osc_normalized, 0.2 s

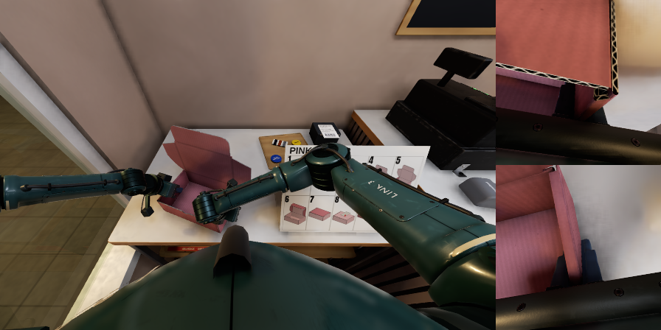R 410 43 22, 45 -20 -87, -41 -91 -1, 10. L 505 252 30, 47 -23 -85, 42 91 -1, 10. Base. Head -4 47. Camera 105 -6 577, 69 -4 -73, -6 -100 0

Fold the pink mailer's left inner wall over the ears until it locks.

[0.000, 0.000, 0.000, 0.000, 0.000, 0.000, 0.84, 0.000, 0.001, -0.061, 0.000, 0.000, 0.000, 0.84, 0.000, 0.000, 0.000, 0.000, 0.000]
